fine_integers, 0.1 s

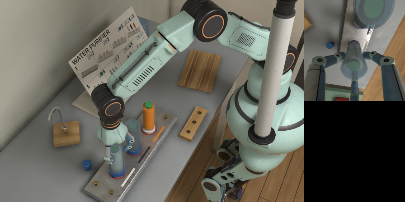R 315 498 166, -1 -1 -100, -96 28 0, 52, tips 0 -34 146, 28 16 146, -30 19 146. Base. Camera -134 1033 1189, 33 -57 -75, -87 -50 0
31547,49805,16576,18829,-25034,59,5172,0,-3391,14641,2826,1584,14632,-2996,1862,14647,0,0,0

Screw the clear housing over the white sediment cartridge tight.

31656,49823,16608,12478,-28731,14,3682,0,-2240,14307,1539,859,14206,-1533,904,14156,2,19,-2
